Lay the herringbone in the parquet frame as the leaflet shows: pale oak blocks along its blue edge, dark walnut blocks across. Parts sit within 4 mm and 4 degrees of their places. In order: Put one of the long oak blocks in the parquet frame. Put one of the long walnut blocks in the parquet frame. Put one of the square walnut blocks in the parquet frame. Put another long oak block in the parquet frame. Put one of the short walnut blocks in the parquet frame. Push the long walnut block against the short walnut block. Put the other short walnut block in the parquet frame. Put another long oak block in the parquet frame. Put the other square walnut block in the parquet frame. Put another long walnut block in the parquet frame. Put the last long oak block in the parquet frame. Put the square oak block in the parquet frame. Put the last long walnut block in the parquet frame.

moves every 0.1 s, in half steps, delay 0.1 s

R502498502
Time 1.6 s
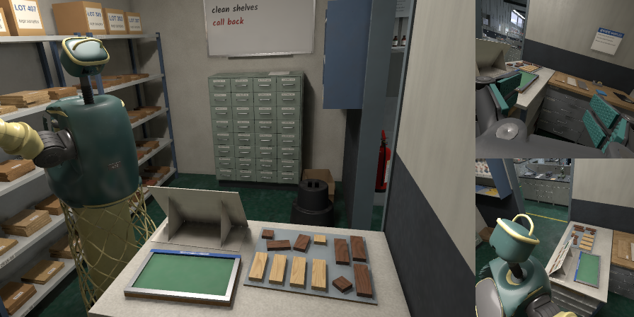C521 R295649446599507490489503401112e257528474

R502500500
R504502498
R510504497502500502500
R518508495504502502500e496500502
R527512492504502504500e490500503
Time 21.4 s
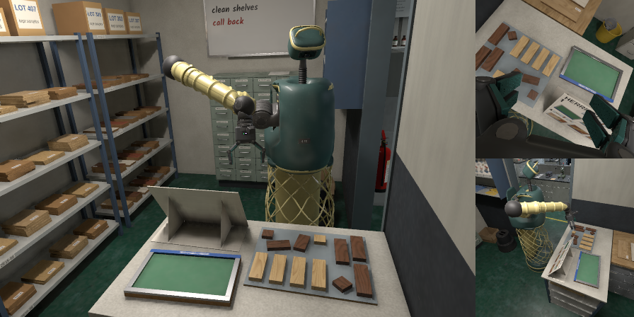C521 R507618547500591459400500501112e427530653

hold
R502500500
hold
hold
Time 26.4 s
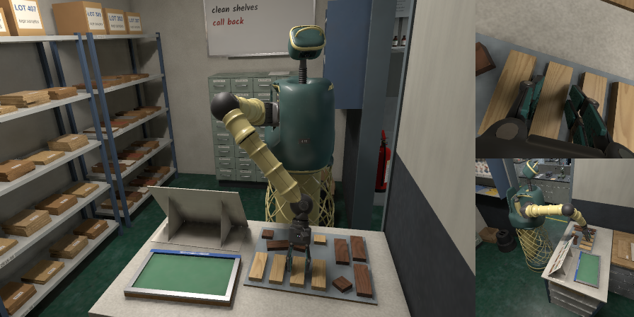C521 R548701493488590459404500527049e488562564

R471422508500504500500
R449424512500520500500
R427440516502536500500
R412464519502548500500
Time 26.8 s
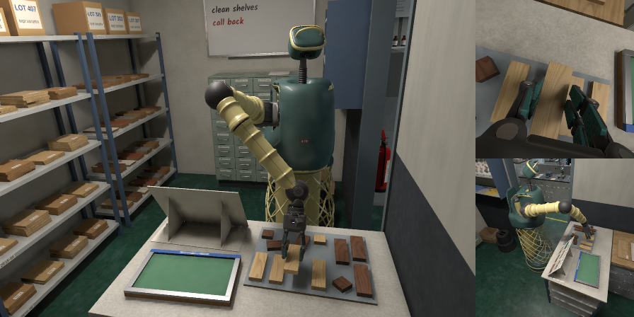C521 R542686494486590459406500534049e481551571

R406482523502554500500
R404494523500556502500
R404498523500556502500
R404500523502556500500
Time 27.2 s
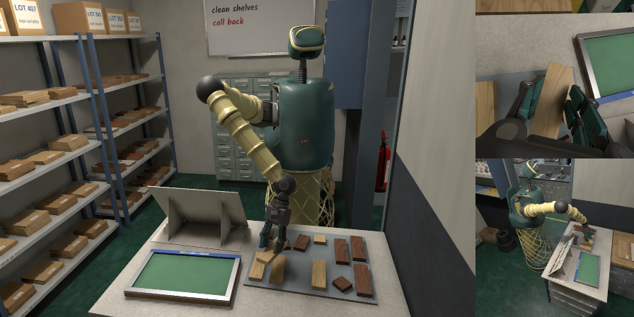C521 R522681499472590468425501566049e473547578

R402500522502556500500
R402502524500556502500
R404500525500556502500
R404500523502558502500
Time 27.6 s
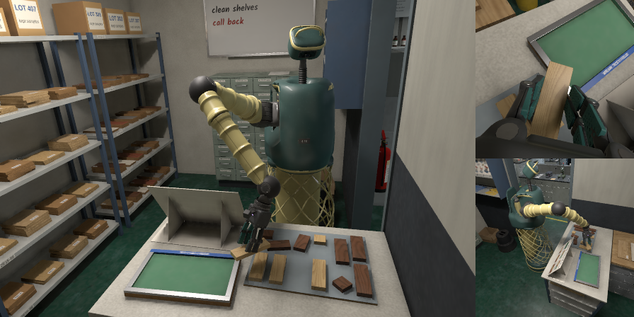C521 R501681504461591482459500591049e465548582

R406502523502558500500
R406508523500556500500
R408514523500552502500
R418528522500538502500
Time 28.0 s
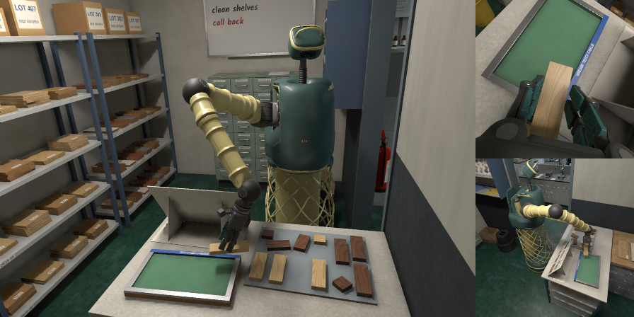C521 R480681509458591500501500600049e457551587

R434542517500520502500
R461544509500508502500
R488534503
R500518500
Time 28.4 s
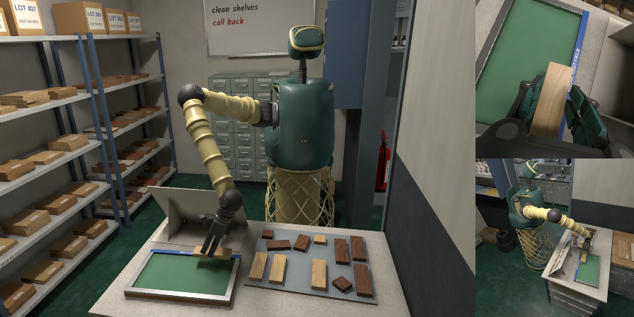C521 R465690512458590509520500598049e452557588

hold
hold
hold
R504504500
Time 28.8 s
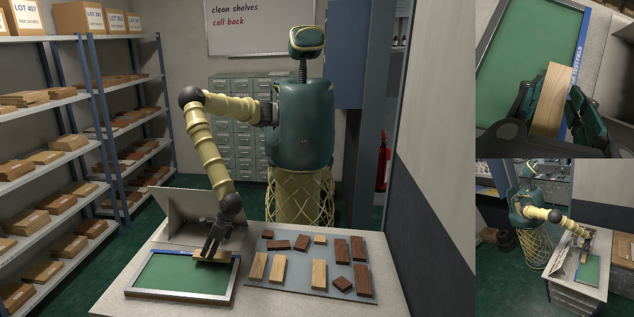C521 R465692512458590508520500598049e452558587

R510510499502498498500
R508516499
R504518500500500500500
R502522502
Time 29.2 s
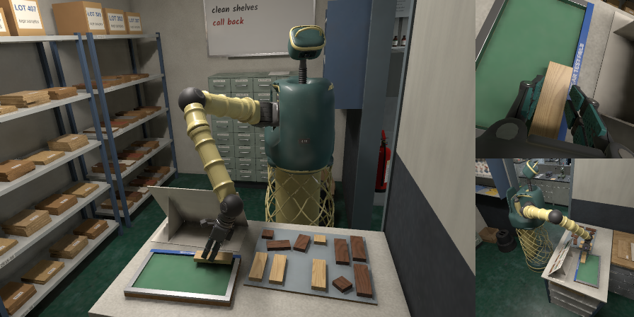C521 R466694512458590509519499598049e453560586

R504520502
R508512505
R510504507
R511500509
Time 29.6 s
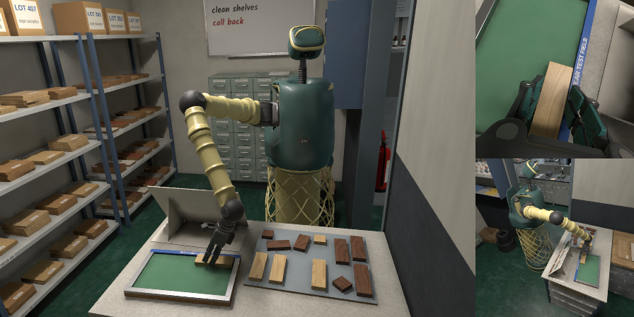C521 R467699512458590509519499598049e454562584

R511498507
hold
hold
R502500506
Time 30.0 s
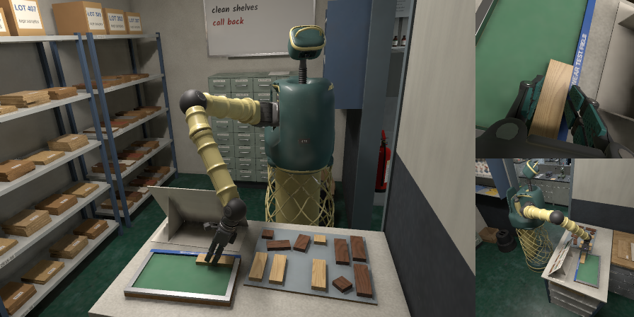C521 R469699513458590508519500598049e454561584

hold
hold
R504500506
R506500504
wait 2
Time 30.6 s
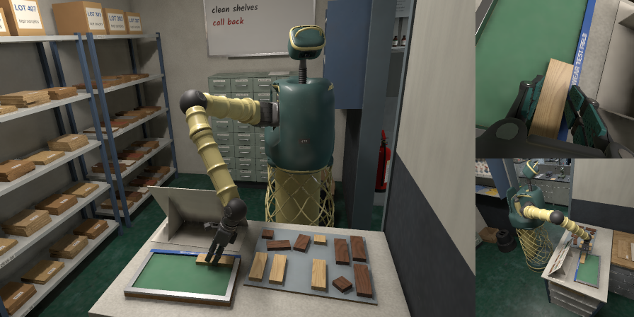C521 R469699513458590508519500598049e455561584

hold
R506498506
R508498505
hold
hold
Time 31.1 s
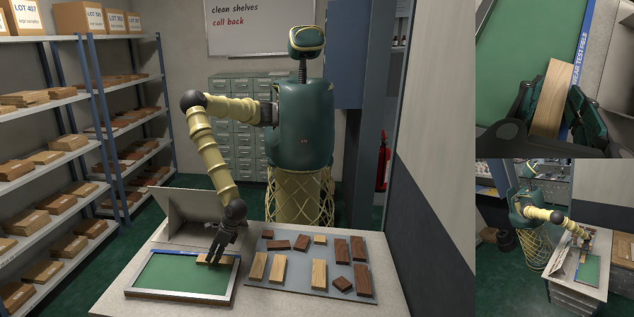C521 R469699513458590508519501598049e455561584

hold
R502498502500500500500
hold
hold
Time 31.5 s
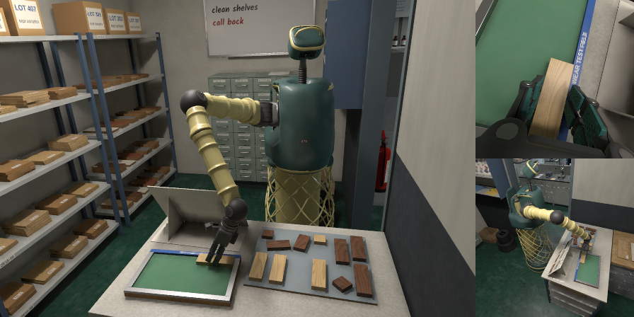C521 R470699513458590508519501598049e455561584

hold
R502498500500500500500
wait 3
R500498500500500500515
hold
hold
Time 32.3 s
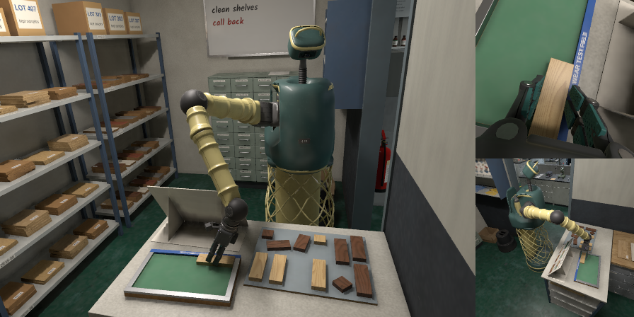C521 R470699513458590508519501598049e455561584

hold
hold
hold
R504484502502500500500
R510466503
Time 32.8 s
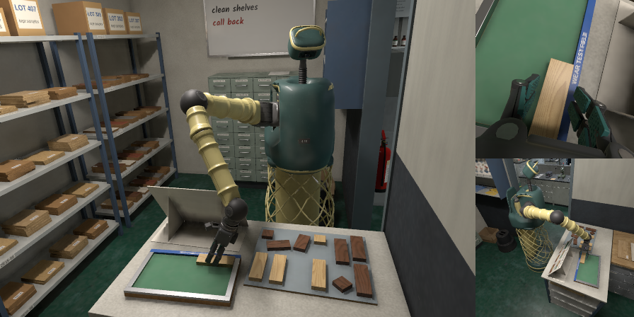C521 R470699513458590508519501598064e455561584

R526444498
R547434492502496500500
R576440480502482500500
R603458470500466500500
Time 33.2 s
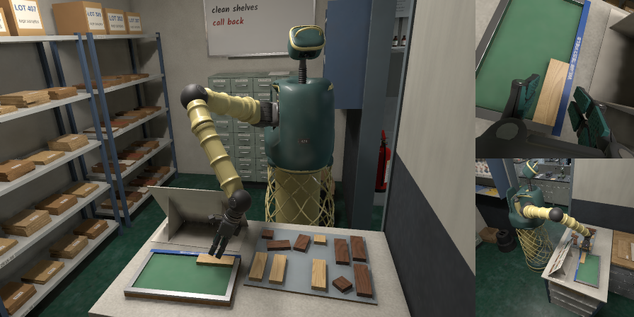C521 R475688512458590508518500598064e457555585

R619476467500460500500
R623492467500458500500
R623500467500458500500
R621500465500458500500
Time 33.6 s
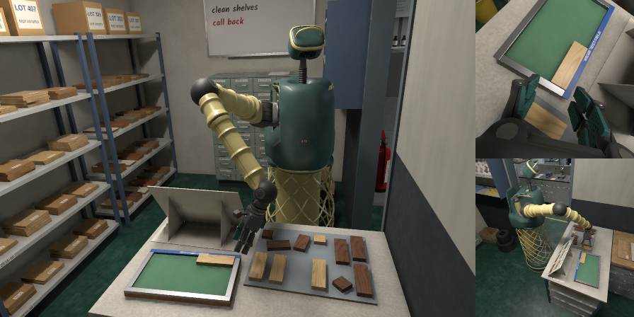C521 R500682505457590496490500599064e469550579

R621498465498458500500
R621498465498458500500
R623500467500456500500
R623500467500456500500
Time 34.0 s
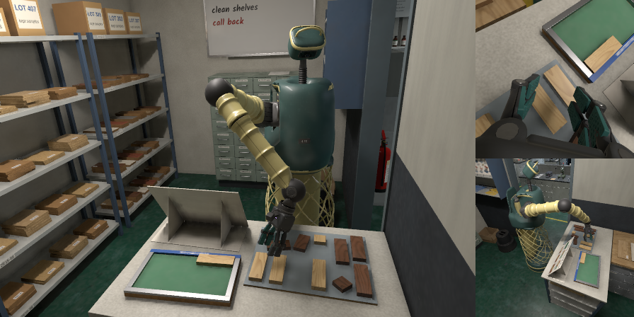C521 R526682498460590482459500591064e485550570

R621500465498458500500
R623498465498458500500
R621500467498458500500
R621498465498458498500
